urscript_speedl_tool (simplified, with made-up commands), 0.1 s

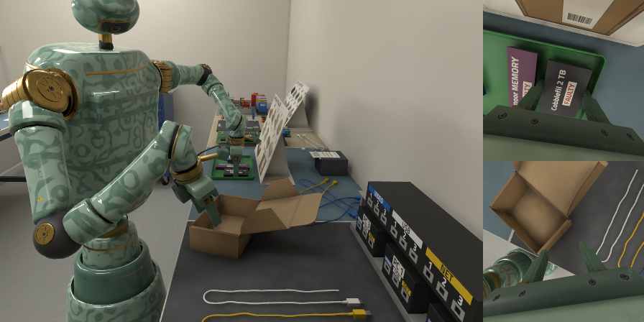R -73 391 723, 28 92 28, 60 6 -80, 60. L -14 522 1324, 0 100 -1, -1 -1 -100, 70. Base. Camera 1340, 1 34 94, 100 -2 0

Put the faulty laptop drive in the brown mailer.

right: speedl(in_tool([0.000, 0.000, 0.000, 0.00, 0.00, 0.00]), a=5)
right: rq_move(115)
left: speedl(in_tool([-0.001, 0.001, -0.010, 0.00, 0.00, 0.00]), a=5)
left: rq_move(108)
set_base([0.000, 0.000, 0.00])
